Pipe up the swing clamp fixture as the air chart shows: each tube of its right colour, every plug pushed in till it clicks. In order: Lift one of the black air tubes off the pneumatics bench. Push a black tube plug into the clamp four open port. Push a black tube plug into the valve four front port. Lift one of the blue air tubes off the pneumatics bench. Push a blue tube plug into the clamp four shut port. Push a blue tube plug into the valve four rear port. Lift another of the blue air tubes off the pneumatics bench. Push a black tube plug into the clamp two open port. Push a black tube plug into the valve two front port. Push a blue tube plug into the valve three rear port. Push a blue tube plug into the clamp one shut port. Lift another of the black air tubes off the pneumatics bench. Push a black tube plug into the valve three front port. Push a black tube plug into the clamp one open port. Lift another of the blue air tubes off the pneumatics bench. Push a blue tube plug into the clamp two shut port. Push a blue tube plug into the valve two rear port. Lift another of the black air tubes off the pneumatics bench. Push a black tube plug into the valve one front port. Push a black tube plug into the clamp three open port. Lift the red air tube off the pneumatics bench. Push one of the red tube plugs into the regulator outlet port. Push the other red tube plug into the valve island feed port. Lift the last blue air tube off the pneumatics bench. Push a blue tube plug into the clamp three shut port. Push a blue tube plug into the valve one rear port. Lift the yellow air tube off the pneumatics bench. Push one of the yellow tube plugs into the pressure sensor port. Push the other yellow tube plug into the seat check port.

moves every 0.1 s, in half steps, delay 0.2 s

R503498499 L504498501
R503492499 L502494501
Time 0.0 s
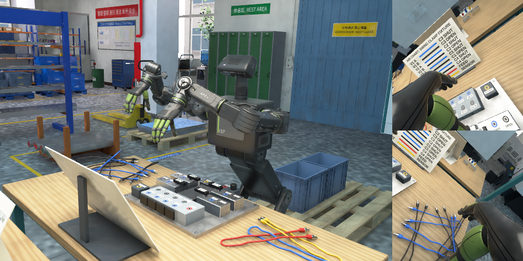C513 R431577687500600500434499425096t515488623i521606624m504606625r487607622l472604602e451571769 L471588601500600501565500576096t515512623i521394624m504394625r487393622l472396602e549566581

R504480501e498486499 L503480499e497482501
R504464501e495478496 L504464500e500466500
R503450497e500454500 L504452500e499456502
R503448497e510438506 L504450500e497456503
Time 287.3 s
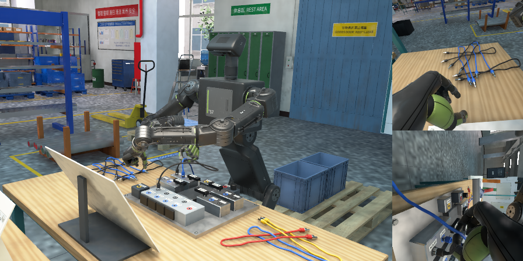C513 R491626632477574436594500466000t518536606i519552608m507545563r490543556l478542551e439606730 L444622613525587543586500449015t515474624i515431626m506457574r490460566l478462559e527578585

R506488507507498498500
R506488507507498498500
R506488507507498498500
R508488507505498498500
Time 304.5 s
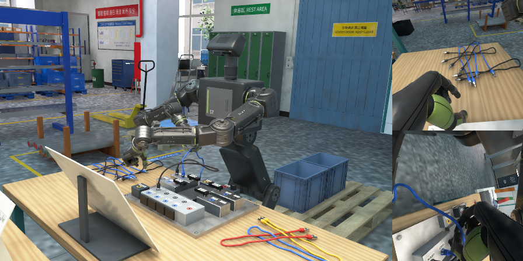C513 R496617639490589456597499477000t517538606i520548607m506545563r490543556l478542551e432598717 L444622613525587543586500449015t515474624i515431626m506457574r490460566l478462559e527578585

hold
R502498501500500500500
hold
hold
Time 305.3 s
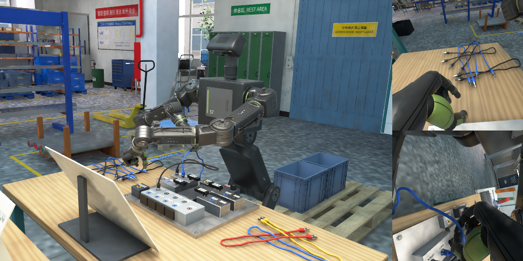C513 R496617639490589456597500477000t517538606i520548607m506545563r490543556l478542551e432597717 L444622613525587543586500449015t515474624i515431626m506457574r490460566l478462559e527578585

hold
hold
hold
hold
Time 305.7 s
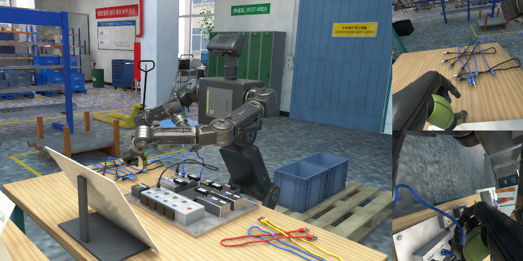C513 R496617639490589456597500477000t517538606i520548607m506545563r490543556l478542551e432597717 L444622613525587543586500449015t515474624i515431626m506457574r490460566l478462559e527578585

hold
hold
hold
hold
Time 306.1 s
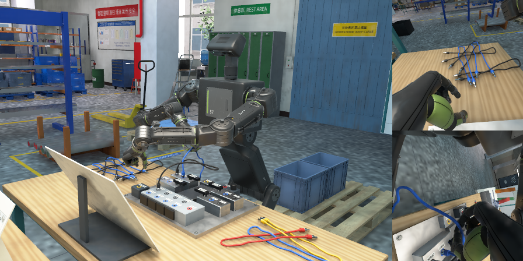C513 R496617639490589456597500477000t517538606i520548607m506545563r490543556l478542551e432597717 L444622613525587543586500449015t515474624i515431626m506457574r490460566l478462559e527578585

hold
hold
hold
hold
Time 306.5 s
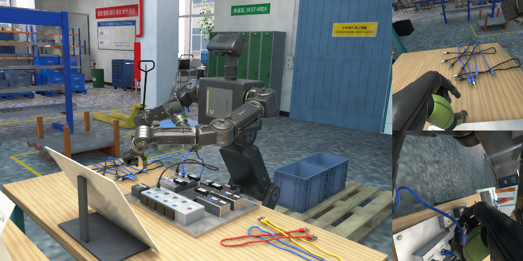C513 R496617639490589456597500477000t517538606i520548607m506545563r490543556l478542551e432597717 L444622613525587543586500449015t515474624i515431626m506457574r490460566l478462559e527578585

hold
hold
hold
R505494504502500501500
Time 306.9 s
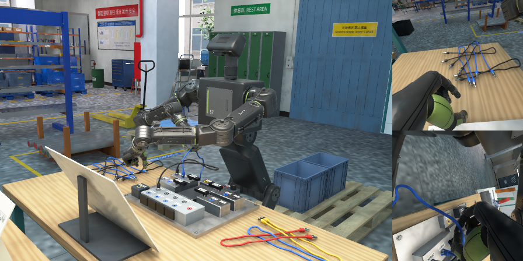C513 R496617639490589456597500477000t517538606i520548607m506545563r490543556l478542551e432597717 L444622613525587543586500449015t515474624i515431626m506457574r490460566l478462559e527578585

R506490507504500500500
R505490508507500498500
R505490508507500498500
R505490508507500498500
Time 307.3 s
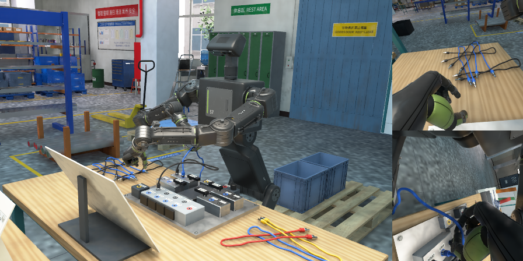C513 R496616640490590458597500477000t517538606i520548607m506545563r490543556l478542551e432597716 L444622613525587543586500449015t515474624i515431626m506457574r490460566l478462559e527578585

R505488508507500498500
R505488508507500498500
R505490508506500500500
R505490508506500500500
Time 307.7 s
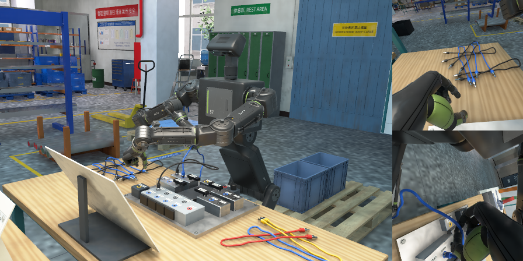C513 R497614642492593463597499477000t517538606i520548607m506545563r490543556l478542551e431595714 L444622613525587543586500449015t515474624i515431626m506457574r490460566l478462559e527578585

R505490508507500498500
R505488508507500498500
R505488508507500498500
R506490507507502498500
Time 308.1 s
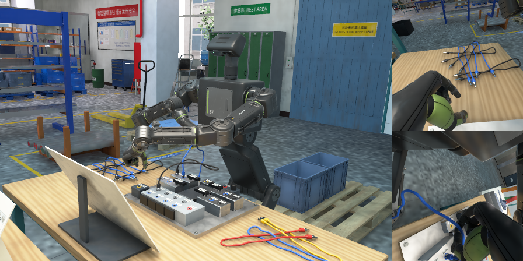C513 R497612643493594468597500477000t517538606i520548607m506545563r490543556l478542551e430594712 L444622613525587543586500449015t515474624i515431626m506457574r490460566l478462559e527578585

R506490507507502498500
R505488508505500498500
R505488508505500498500
R505490508506500500500
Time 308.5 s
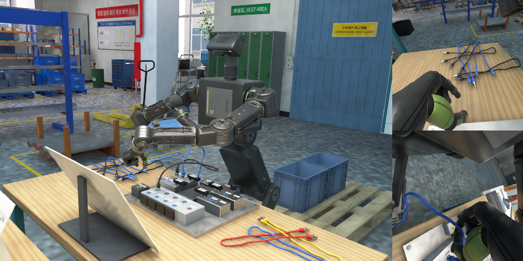C513 R498611645494596473597500476000t517538606i520548607m506545563r490543556l478542551e430593710 L444622613525587543586500449015t515474624i515431626m506457574r490460566l478462559e527578585

R507488509506500500500
R507488509507500498500
R505488508507500498500
R505488510507500498500
